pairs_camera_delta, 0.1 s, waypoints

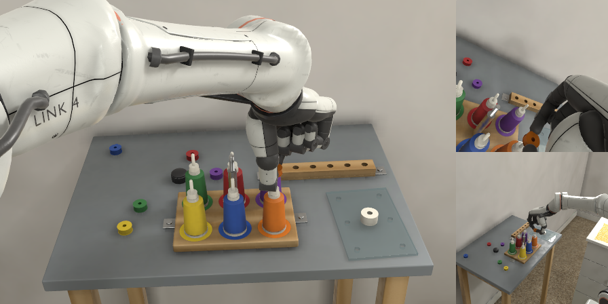R 74 34 854, 6 82 57, 32 -56 76, 7, tips 24 46 154, 25 85 156, 9 63 89, -14 60 80, -31 60 72. Camera 627, -5 -83 -55

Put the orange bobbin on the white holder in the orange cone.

position x=-1 y=+7 z=+4 grip=-7 thumb thumb_x=+2 thumb_y=+6 thumb_z=-3 index index_x=+1 index_y=-6 index_z=-3 middle middle_x=+0 middle_y=+0 middle_z=+0 ring ring_x=-1 ring_y=+0 ring_z=+1 little little_x=+1 little_y=-1 little_z=+1
